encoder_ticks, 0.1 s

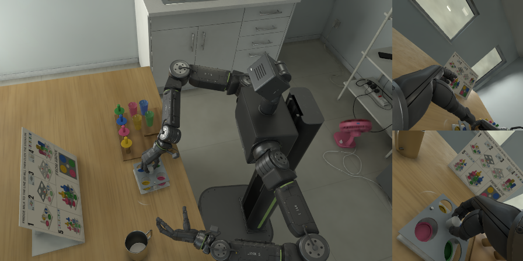R joints 98 17 -109 103 55 -60 82, 515 44 77, -1 2 -100, 95 32 -1, 16, tips 12 25 104, 21 54 105, 5 54 105, -8 36 47, -18 35 43. L joints -65 72 53 119 10 20 155, 449 334 230, 35 -94 0, -94 -35 0, 81, tips 13 10 103, 18 -89 104, 3 -90 105, -11 -90 102, -24 -88 86. Torso joints 714. Base. Camera 504 797 1260, -14 -62 -77, -99 13 8
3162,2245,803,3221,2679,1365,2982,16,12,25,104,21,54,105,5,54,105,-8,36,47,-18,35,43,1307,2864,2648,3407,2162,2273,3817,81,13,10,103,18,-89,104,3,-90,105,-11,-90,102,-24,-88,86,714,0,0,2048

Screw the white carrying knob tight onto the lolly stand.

3209,2126,758,3164,2753,1188,3307,2,14,41,99,19,47,103,5,47,102,-9,36,47,-18,35,43,1304,2866,2654,3406,2160,2272,3821,81,13,10,103,18,-89,104,3,-90,105,-11,-90,102,-24,-88,86,713,0,0,2048
